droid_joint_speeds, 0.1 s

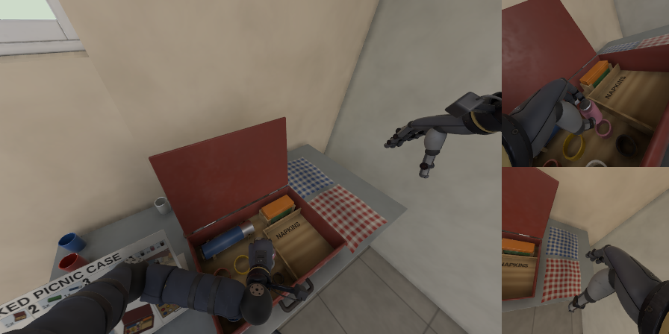R joints 39 71 2 116 75 -102 24, 449 -414 469, 0 0 -100, 100 0 0, 96, tips 15 -12 123, 21 106 124, 4 106 125, -13 107 122, -28 104 102. L joints 38 14 -99 115 -22 -92 99, 368 -80 117, 32 -20 -93, -94 5 -34, 20, tips 15 -21 124, 15 -68 125, 7 -45 62, -11 -43 56, -22 -42 51. Torso joints 815. Base. Head -3 42. Camera 134 -5 733, 75 -4 -67, -5 -100 0

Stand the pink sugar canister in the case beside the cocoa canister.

[0.00, 0.00, 0.00, 0.00, 0.00, 0.00, 0.00, 0.00, 0.000, 0.000, 0.000, 0.000, 0.000, 0.000, 0.000, 0.000, 0.000, 0.000, 0.000, 0.000, 0.000, 0.000, 0.000, -0.10, 0.09, 0.09, -0.15, 0.18, 0.30, 0.09, 0.95, 0.000, 0.000, 0.000, 0.000, 0.000, 0.000, 0.000, 0.000, 0.000, 0.000, 0.000, 0.000, 0.000, 0.000, 0.000, 0.001, 0.000, 0.000, 0.00, 0.00, 0.00]
